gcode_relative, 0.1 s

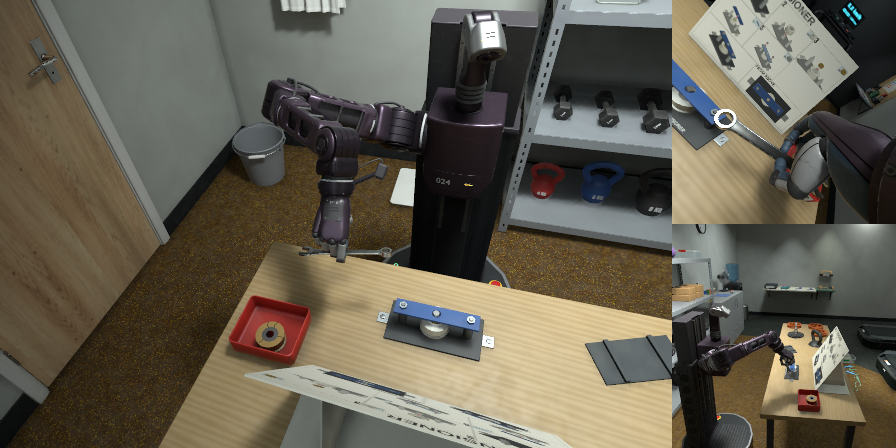R 512 -166 144, 0 0 -100, 99 14 0, 3, tips 15 27 91, 16 48 91, 5 38 53, -9 36 47, -19 35 43. Base. Camera 1013 40 771, -65 -28 -71, -32 95 -8

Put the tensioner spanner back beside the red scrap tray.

G91 G1 X0.2 Y-16.4 Z-17.9 A-0.1 B0.4 C-1.4 S0.0
